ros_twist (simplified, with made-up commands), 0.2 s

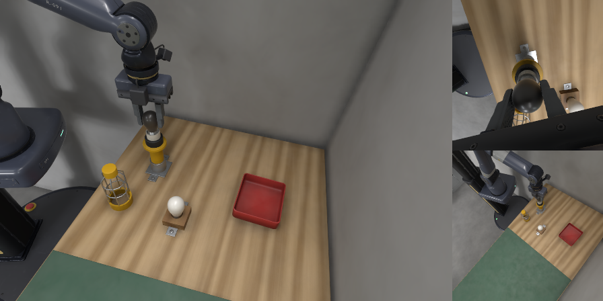R 497 -62 181, 0 0 -100, 98 -20 0, 38. Camera 614 -573 604, 10 69 -72, 99 -7 7

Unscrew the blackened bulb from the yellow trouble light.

twist: {linear: {x: 0.002, y: 0.000, z: 0.001}, angular: {x: 0.02, y: 0.01, z: 2.10}}
gripper: {position: 0.034}
